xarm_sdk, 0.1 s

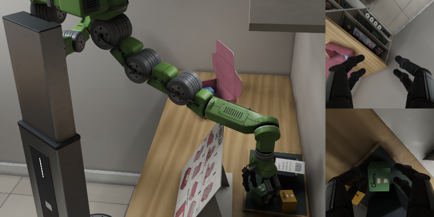R 219 -771 909, 0 1 -100, 16 99 1, 68, tips 18 -42 147, 18 42 147, -18 42 146, -18 -42 147. L 553 294 1088, 30 -36 -88, 30 91 -27, 70, tips 18 43 147, 18 -43 147, -18 -43 147, -18 43 147. Base. Camera -883 -1430 1931, 61 63 -48, 70 -71 -3
right.set_servo_cartesian([219.1, -771.0, 909.1, 179.7, -0.2, 170.8])
right.set_gripper_position(457)
right.move_thumb(18.4, -42.0, 146.5)
right.move_index(18.4, 41.7, 146.8)
right.move_middle(-18.4, 41.7, 146.5)
right.move_ring(-18.4, -41.8, 146.6)
left.set_servo_cartesian([552.7, 293.6, 1088.2, -162.8, 22.8, 168.6])
left.set_gripper_position(469)
left.move_thumb(18.2, 42.6, 146.7)
left.move_index(18.4, -43.0, 147.0)
left.move_middle(-18.4, -42.6, 146.7)
left.move_ring(-18.4, 42.6, 146.7)
base.move(0.0, 0.0, 0.0)

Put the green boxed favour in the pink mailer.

right.set_servo_cartesian([219.2, -771.1, 909.2, 179.8, -0.1, 170.8])
right.set_gripper_position(460)
right.move_thumb(18.4, -42.2, 146.5)
right.move_index(18.4, 42.5, 146.8)
right.move_middle(-18.4, 41.6, 146.5)
right.move_ring(-18.4, -42.8, 146.6)
left.set_servo_cartesian([552.8, 293.5, 1088.3, -162.7, 22.8, 168.7])
left.move_thumb(18.3, 43.0, 146.1)
left.move_index(18.4, -42.7, 146.9)
left.move_middle(-18.4, -42.4, 146.7)
left.move_ring(-18.4, 42.3, 146.1)
